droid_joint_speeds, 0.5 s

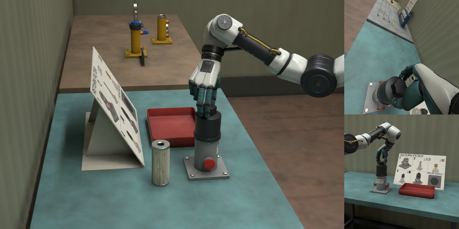R joints 57 20 61 51 -107 -66, 594 -309 210, 0 0 -100, 33 94 0, 57, tips 16 10 125, 24 83 126, 6 82 126, -10 42 59, -22 41 52. Torso joints 382. Base. Camera 665 947 783, 2 -90 -43, -100 -4 2

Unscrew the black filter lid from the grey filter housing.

[-0.53, -0.20, 0.90, -1.06, 0.45, 1.85, 0.42, -0.001, 0.002, -0.002, -0.001, -0.002, 0.000, 0.000, 0.000, 0.000, 0.000, -0.001, 0.007, 0.001, -0.003, 0.009, 0.000, 0.000, 0.000, 0.000]
